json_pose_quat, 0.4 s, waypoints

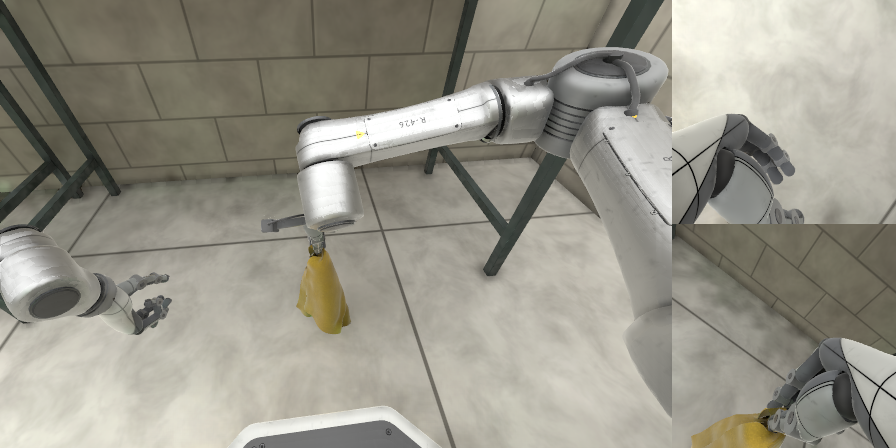R 542 -22 331, 1 0 -100, 100 1 1, 0, tips 17 44 135, 26 58 137, 8 53 136, -11 47 60. L 525 308 252, 79 -36 -50, 46 -20 87, 35, tips 14 -25 134, 26 -76 136, 7 -76 135, -11 -43 71. Base. Camera 133 -9 776, 72 -9 -69, -12 -99 0
{"right": {"position": [0.542, -0.022, 0.331], "rotation": [0.003, 0.705, 0.709, 0.002], "gripper": 0.000, "thumb": [0.017, 0.044, 0.135], "index": [0.026, 0.058, 0.137], "middle": [0.008, 0.053, 0.136], "ring": [-0.011, 0.047, 0.060]}, "left": {"position": [0.525, 0.308, 0.252], "rotation": [0.420, 0.728, 0.470, 0.270], "gripper": 0.035, "thumb": [0.014, -0.025, 0.134], "index": [0.026, -0.076, 0.136], "middle": [0.007, -0.076, 0.135], "ring": [-0.011, -0.043, 0.071]}, "base": [0.000, 0.000, 0.000]}

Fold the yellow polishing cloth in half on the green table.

{"right": {"thumb": [0.020, 0.071, 0.124], "index": [0.022, 0.043, 0.130], "middle": [0.005, 0.041, 0.129]}, "left": {"thumb": [0.014, -0.024, 0.134], "index": [0.026, -0.077, 0.136], "middle": [0.007, -0.077, 0.135]}}
